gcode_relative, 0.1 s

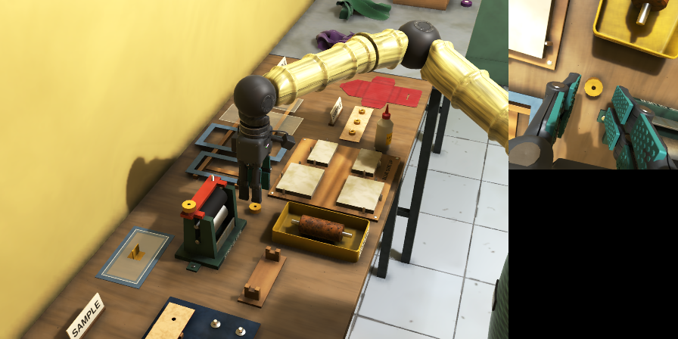R 730 -127 70, 0 0 -100, 0 100 0, 42. Camera 311 946 931, 30 -76 -58, -93 -37 0

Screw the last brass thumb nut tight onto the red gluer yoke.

G91 G1 X-1.2 Y0.2 Z-9.5
